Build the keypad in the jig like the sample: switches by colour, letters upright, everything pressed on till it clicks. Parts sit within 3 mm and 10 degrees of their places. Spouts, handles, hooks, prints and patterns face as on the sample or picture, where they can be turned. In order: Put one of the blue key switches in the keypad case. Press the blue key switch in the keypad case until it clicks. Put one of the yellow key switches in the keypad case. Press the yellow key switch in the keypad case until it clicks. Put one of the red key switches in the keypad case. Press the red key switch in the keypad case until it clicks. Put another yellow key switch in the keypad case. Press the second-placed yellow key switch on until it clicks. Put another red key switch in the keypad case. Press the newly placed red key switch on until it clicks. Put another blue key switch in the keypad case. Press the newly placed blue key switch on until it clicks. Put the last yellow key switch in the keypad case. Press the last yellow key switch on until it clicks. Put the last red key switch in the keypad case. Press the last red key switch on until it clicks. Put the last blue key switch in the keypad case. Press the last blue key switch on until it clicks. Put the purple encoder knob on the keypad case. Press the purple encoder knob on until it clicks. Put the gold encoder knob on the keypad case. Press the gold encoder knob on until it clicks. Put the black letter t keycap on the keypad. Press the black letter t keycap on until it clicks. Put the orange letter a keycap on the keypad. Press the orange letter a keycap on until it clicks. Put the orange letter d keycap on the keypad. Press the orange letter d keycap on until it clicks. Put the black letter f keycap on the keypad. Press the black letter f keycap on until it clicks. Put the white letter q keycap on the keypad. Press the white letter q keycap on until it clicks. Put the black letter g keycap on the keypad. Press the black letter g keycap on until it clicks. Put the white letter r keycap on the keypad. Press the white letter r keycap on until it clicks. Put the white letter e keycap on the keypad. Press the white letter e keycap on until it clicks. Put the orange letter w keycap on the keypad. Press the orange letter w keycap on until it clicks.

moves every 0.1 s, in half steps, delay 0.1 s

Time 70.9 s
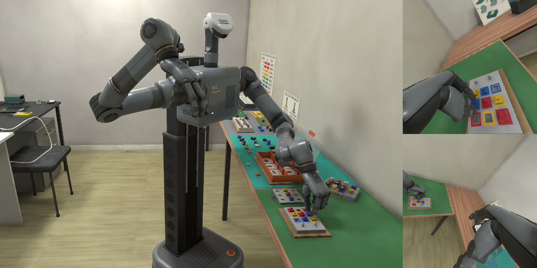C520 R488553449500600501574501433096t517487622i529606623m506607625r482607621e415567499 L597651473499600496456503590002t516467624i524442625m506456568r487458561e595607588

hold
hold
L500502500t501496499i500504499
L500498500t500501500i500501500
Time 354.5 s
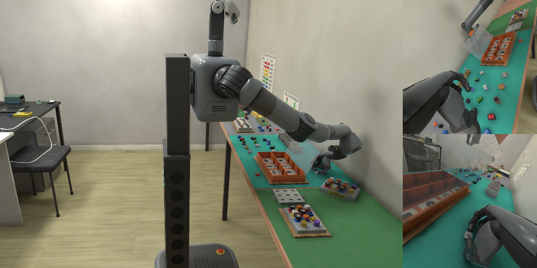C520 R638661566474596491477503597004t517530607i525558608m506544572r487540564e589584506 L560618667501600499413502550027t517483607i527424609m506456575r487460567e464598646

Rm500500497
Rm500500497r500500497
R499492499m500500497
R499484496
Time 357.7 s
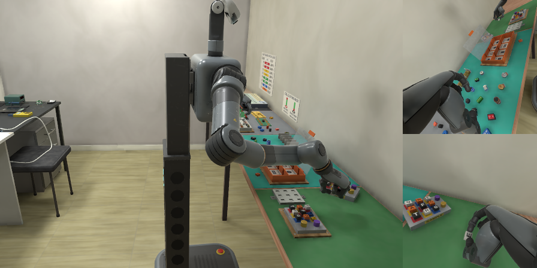C520 R618643485509596526592502461004t517531607i525558609m506545565r487542558e509583444 L560618667501600499413502550027t517483607i527424609m506456575r487460567e464598646

R456512464499566499500
R456512467497566500500e461550552
R457512468497566500500e472546550
R457512468497566500500e479546551
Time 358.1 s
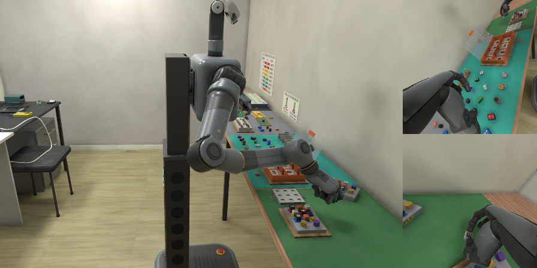C520 R611644478520596519568500427004t517531607i525558609m506545565r487542558e501591453 L560618667501600499413502550027t517483607i527424609m506456575r487460567e464598646

R456512470497566500500e486546553
R457512471497564500500e493542552
R459514473496562501500e501540551
R461516476497558503500e506538548
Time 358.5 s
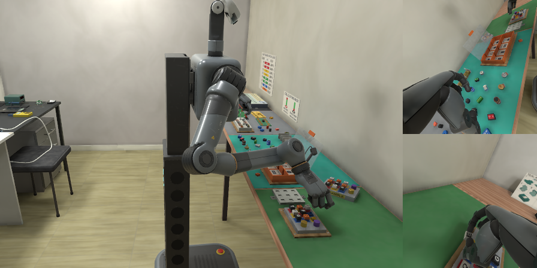C520 R601646470529596503521497402004t517531607i525558609m506545565r487542558e497601466 L560618667501600499413502550027t517483607i527424609m506456575r487460567e464598646

R471518483500546503500e508530539
R481520488500530503500
R492518494499514501500
R497512500
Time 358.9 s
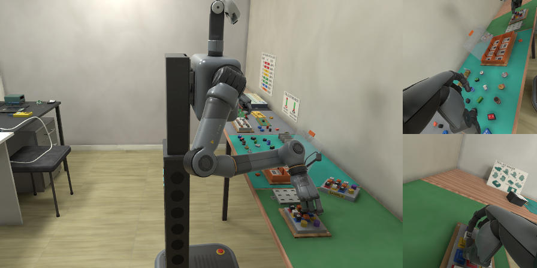C520 R596649466528596494492496400004t517531607i525558609m506545565r487542558e498606472 L560618667501600499413502550027t517483607i527424609m506456575r487460567e464598646

R499506501
hold
R500502500
hold
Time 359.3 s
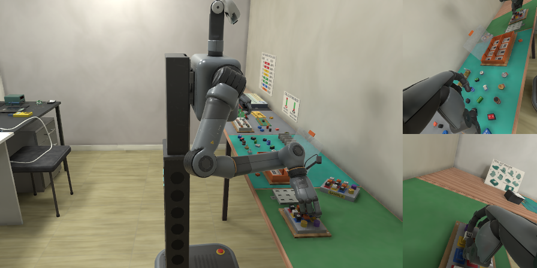C520 R595650466527596494491496400004t517531607i525558609m506545565r487542558e498606472 L560618667501600499413502550027t517483607i527424609m506456575r487460567e464598646

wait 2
R504502502
R507506502500498500500
R506512500
R503514500500498500500
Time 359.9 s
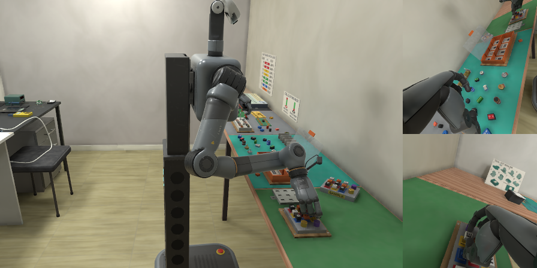C520 R596651466527596494492496400004t517531607i525558609m506545565r487542558e498606472 L560618667501600499413502550027t517483607i527424609m506456575r487460567e464598646

R501512501
R500510500
hold
hold
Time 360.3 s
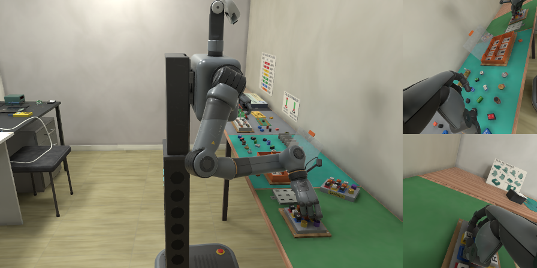C520 R597653466528596494493496400004t517531607i525558609m506545565r487542558e498606472 L560618667501600499413502550027t517483607i527424609m506456575r487460567e464598646

hold
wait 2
R501502499501500501500t501502500i500498499
R501500499t500499500i500499500
Ri500501500
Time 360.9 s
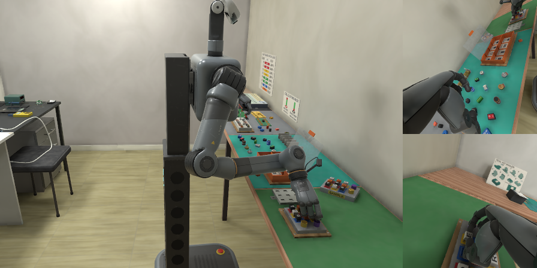C520 R597653466527596494493496400004t517530607i525558609m506545565r487542558e499606472 L560618667501600499413502550027t517483607i527424609m506456575r487460567e464598646

Rt500498500i500502500
Rt500498500i500503500
Rt500497500i500504500
R500500500503500500500t500498500i500504500
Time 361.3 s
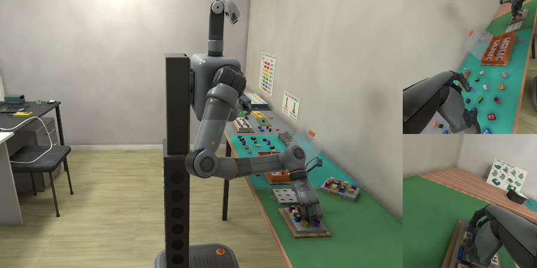C520 R597653466527596494493496400007t517528607i525559608m506545565r487542558e499606472 L560618667501600499413502550027t517483607i527424609m506456575r487460567e464598646

Rt500501500
R499498499503500500500t500501500i500503501
R499496499504500502500
R501490499509500510500i500501501
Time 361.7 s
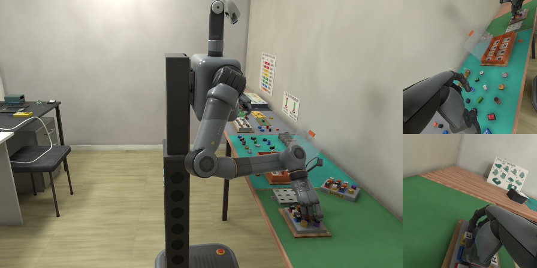C520 R597653466527596496493498400010t517528607i525563609m506545565r487542558e498606472 L560618667501600499413502550027t517483607i527424609m506456575r487460567e464598646

R503484500513498518500i500499500
R503488500509498513500i500500499m500499503r500499503
Rt500501500m500500506r500499505
Ri500501500m500500506r500499505
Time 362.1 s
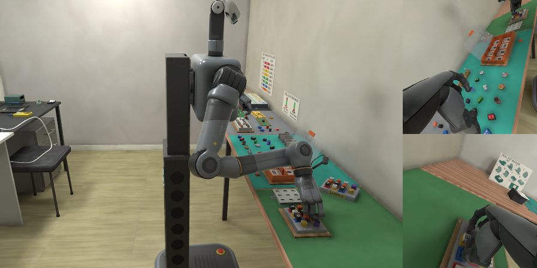C520 R597651466519598503494505400009t517528607i525563609m506544567r487541559e501607472 L560618667501600499413502550027t517483607i527424609m506456575r487460567e464598646

Rm500500506r500499505
R500498506501500501500m500500504r500499504
R498496524508498509500m500500503r500500503
R497496544513498518500e529514508
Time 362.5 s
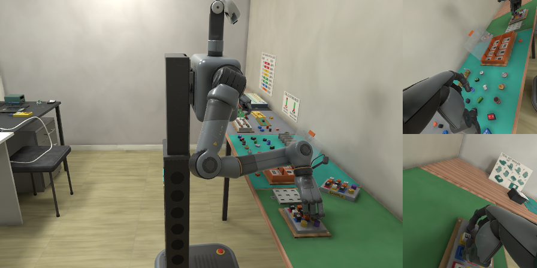C520 R596650467517598504494506400009t517529607i526564609m506544574r487540566e502608472 L560618667501600499413502550027t517483607i527424609m506456575r487460567e464598646

R498498542516498523500e538516509
R502500528517498522500
R501506513513498518500
R500512503509498513500
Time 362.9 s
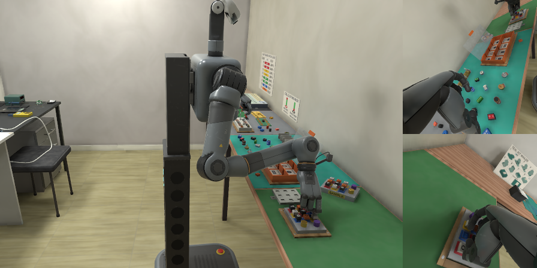C520 R596650475502599516494516402009t517529607i526564609m506544575r487540566e508611475 L560618667501600499413502550027t517483607i527424609m506456575r487460567e464598646

R499522499
R500534500
R499542501
R500548503i500504503
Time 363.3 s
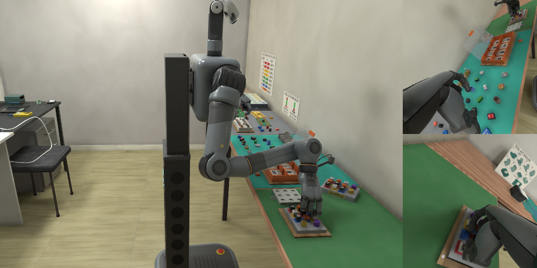C520 R596652475500599516493516401007t517529607i525561606m506544575r487540566e510611475 L560618667502600499413502550027t517483607i527424609m506456575r487460567e464598646

R500548503i500505504
R498544504i500506506
R498526504i500507507
R500506506i501508508
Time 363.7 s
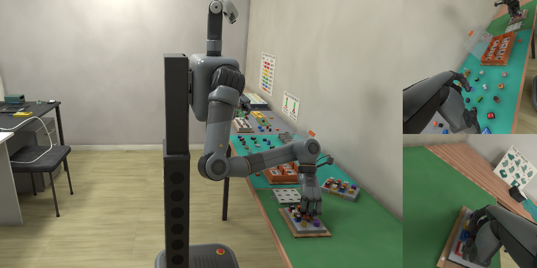C520 R596652475501599514493514401007t517529607i525560605m506544575r487540566e510611475 L559619668502600499413502550027t517483607i527424609m506456575r487460567e464598646

R498496504505500506500i501508507
R497492503496500501500e503496492
R490490498483500499500i500505502
R483490494476500498500i500502500
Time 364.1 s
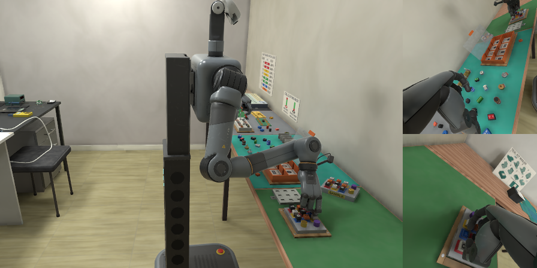C520 R595650476499599512493512401010t517529607i526567613m506544575r487540566e511611475 L560618667501600499413502550027t517483607i527424609m506456575r487460567e464598646

R487494495483500496500i500497497
Ri500496496
R500500500
Ri500498499
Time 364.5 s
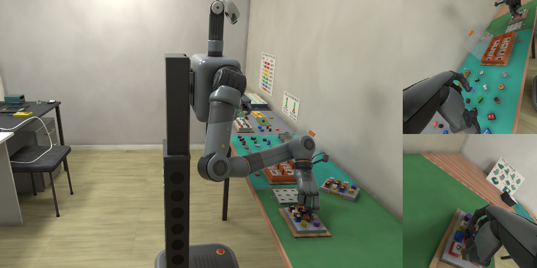C520 R593649474500600502493502400009t517529607i526565609m506544575r487540566e509610473 L560618667501600499413502550027t517483607i527424609m506456575r487460567e464598646

Rt500496501i500503500
R500498503500494503500
R501494507500486503500t500497500
R502490514499472501500
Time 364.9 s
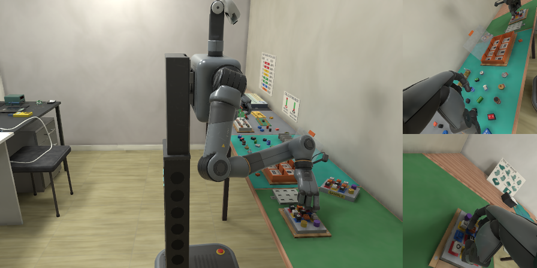C520 R593649475499600502497502400014t517526608i526567609m506544575r487540566e509610473 L560618667501600499413502550027t517483607i527424609m506456575r487460567e464598646

R502490523497458503500
R503490527496448504500e488468457
R503494530496442504500e489462450
R503494533496438504500e489460450
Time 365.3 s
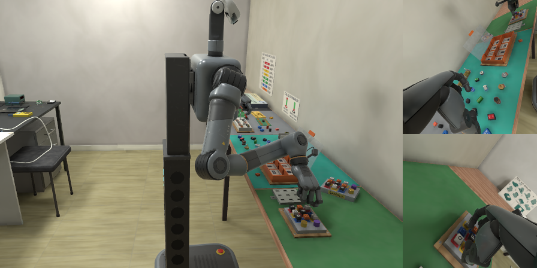C520 R594647481496600497535499406014t517525607i526568609m506544575r487540566e507603463 L560618667501600499413502550027t517483607i527424609m506456575r487460567e464598646

R503494533497438503500e491458454
R504494531497438503500e493454454
R503494533496438501500e498452456
R500494535496440501500e499450457
